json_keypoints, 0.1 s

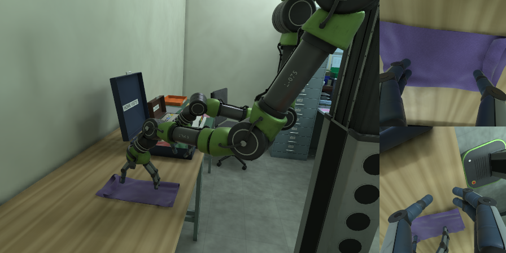R 468 -175 922, -1 2 -100, -96 26 2, 38, tips 0 -28 145, 12 27 147, -12 27 147. L 591 6 860, -1 -3 -100, 100 0 -1, 122, tips 0 70 146, 12 -69 146, -12 -69 147. Base. Camera 291 768 1356, 14 -94 -31, -99 -16 5
{"right": {"points": [469.3, -177.3, 1041.5, 495.6, -183.0, 921.1, 439.9, -167.7, 922.0], "thumb": [0.0, -28.0, 145.3], "index": [11.5, 27.0, 146.9], "middle": [-11.5, 26.7, 146.8]}, "left": {"points": [592.7, 10.0, 980.2, 662.3, 5.7, 859.4, 520.2, 6.0, 861.1], "thumb": [0.0, 70.3, 145.9], "index": [11.5, -68.6, 146.4], "middle": [-11.5, -69.2, 146.6]}, "base": [0.0, 0.0, 0.000]}

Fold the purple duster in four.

{"right": {"points": [470.2, -173.2, 1040.6, 496.8, -178.6, 920.1, 440.6, -163.7, 921.1], "thumb": [0.0, -28.5, 145.5], "index": [11.5, 26.8, 147.0], "middle": [-11.5, 27.1, 146.9]}, "left": {"points": [590.9, 11.9, 982.2, 659.7, 7.2, 861.3, 518.7, 7.4, 863.3], "thumb": [0.0, 68.7, 145.5], "index": [11.5, -66.1, 146.3], "middle": [-11.5, -67.1, 146.7]}, "base": [0.1, -0.2, 0.000]}
